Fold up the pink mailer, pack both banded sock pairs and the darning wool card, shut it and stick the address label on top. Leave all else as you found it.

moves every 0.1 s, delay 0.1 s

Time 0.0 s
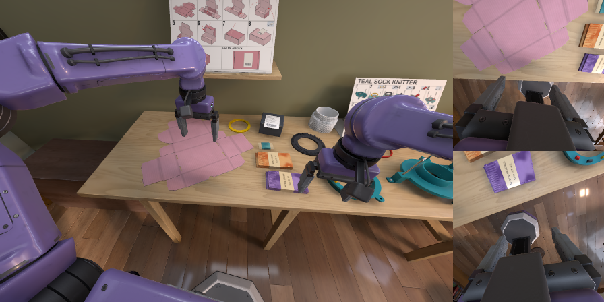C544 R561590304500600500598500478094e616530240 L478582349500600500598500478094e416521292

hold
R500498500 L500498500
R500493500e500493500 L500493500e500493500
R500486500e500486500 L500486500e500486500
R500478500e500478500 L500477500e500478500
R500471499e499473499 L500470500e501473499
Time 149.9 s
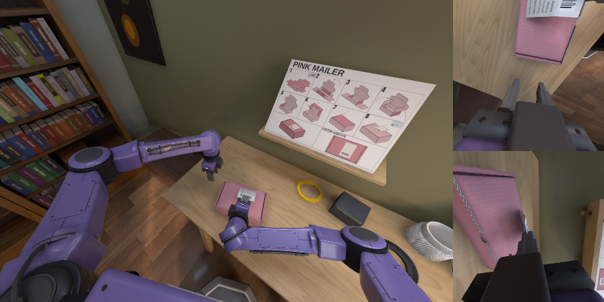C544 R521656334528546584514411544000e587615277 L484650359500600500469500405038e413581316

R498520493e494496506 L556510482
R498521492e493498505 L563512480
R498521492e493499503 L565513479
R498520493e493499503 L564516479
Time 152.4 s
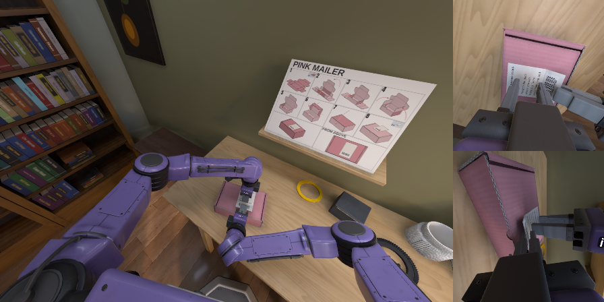C544 R519668328528547584514412545009e583614280 L523669342501600500469500405038e445591320

R509478473493500503500 L499513497
R530483481486501505505 L500507499
R546488487481501506500e554474487 L498493495
R553490490478500507506e560465483 L496483490
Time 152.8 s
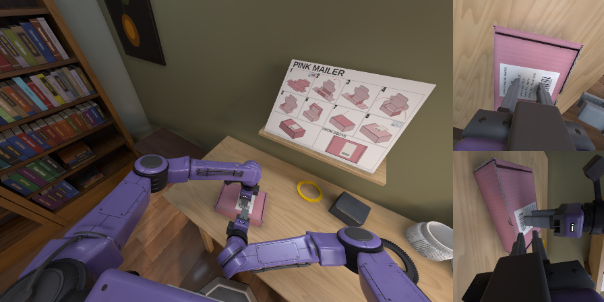C544 R520661320526553581516415550017e588616277 L523672340501600500469500405038e445593320

R555491492477500507500e561461478 L495482486
R554491494478500507505e558459473 L495490485
R554492498479500507500e553460468 L496506488
R555493502480501507506e547462464 L498518494
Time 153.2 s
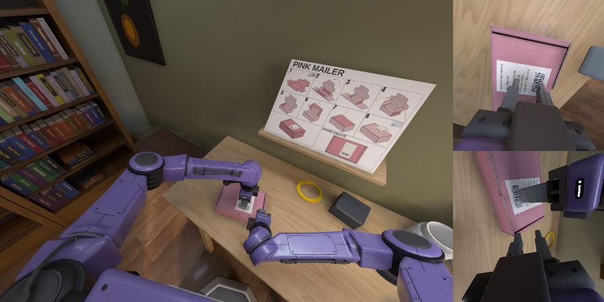C544 R537658317522572566522431569028e607604271 L521668336501600500469500405038e441590321

R556495506480501507500e541465462 L499519497
R555494507480500507506e534469462
R555494508481500507500
R552494507482500506500 L500502500
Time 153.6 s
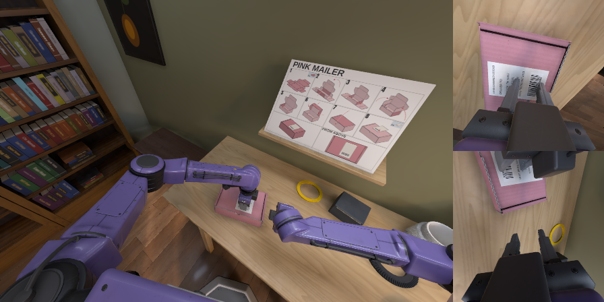C544 R555657318516586548527450582040e621593259 L520672335500600500469500405038e441592320

R538495506487500505500 L500492500
R521497504493500503500 L500482500
L499480500
hold
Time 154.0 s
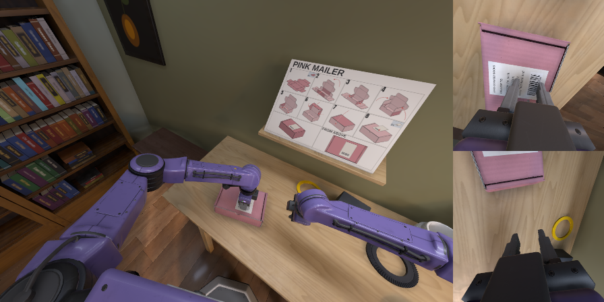C544 R568655320511594533529465589040e627587251 L520670335500600500469500405038e441591321

hold
hold
hold
hold
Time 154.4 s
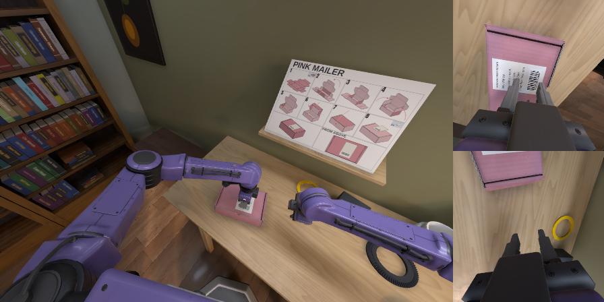C544 R569655320511594533529466589040e627586251 L520667335500600500469500405038e441589321

L490479503e487492501
L478459506e474480502
L463447511e460471501
L452449513e451472497
